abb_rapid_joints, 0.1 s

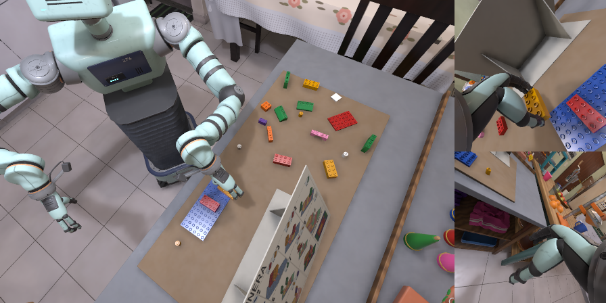R joints 79 89 -67 121 79 -70 82, 543 -290 90, 0 0 -100, 100 0 0, 76, tips 12 -5 104, 17 84 105, 4 84 105. L joints 75 34 -32 84 74 -136 121, 663 187 110, 0 0 -100, -81 -58 0, 57, tips 7 -6 104, 19 -74 105, 4 -76 105. Torso joints 147. Base. Camera 877 150 819, -43 11 -90, 37 93 -6
T_ROB_R: MoveAbsJ [79.2,88.7,-67.1,120.9,79.4,-69.9,82.2], vmax, fine, tool0;
T_ROB_R: g_MoveTo 76.4;
T_ROB_R: Set_thumb [12.4,-5.1,104.3];
T_ROB_R: Set_index [17.3,83.9,105.3];
T_ROB_R: Set_middle [3.5,84.0,105.1];
T_ROB_L: MoveAbsJ [75.0,34.5,-32.3,84.3,74.0,-136.1,120.7], vmax, fine, tool0;
T_ROB_L: g_MoveTo 56.7;
T_ROB_L: Set_thumb [6.8,-6.1,104.2];
T_ROB_L: Set_index [18.8,-74.4,105.4];
T_ROB_L: Set_middle [3.8,-76.4,105.3];
Set_torso [146.8];
Set_base [0.0,0.0,0.0];

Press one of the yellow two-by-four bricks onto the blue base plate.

T_ROB_R: MoveAbsJ [79.1,88.8,-67.1,120.9,79.3,-69.8,82.2], vmax, fine, tool0;
T_ROB_R: g_MoveTo 76.6;
T_ROB_R: Set_thumb [12.4,-5.3,104.2];
T_ROB_R: Set_index [17.4,84.2,105.3];
T_ROB_R: Set_middle [3.4,84.3,105.1];
T_ROB_L: MoveAbsJ [78.5,27.3,-35.4,77.4,70.2,-135.3,124.7], vmax, fine, tool0;
T_ROB_L: g_MoveTo 41.7;
T_ROB_L: Set_thumb [14.3,-52.3,89.6];
T_ROB_L: Set_index [17.3,-42.1,99.2];
T_ROB_L: Set_middle [3.4,-57.7,102.3];
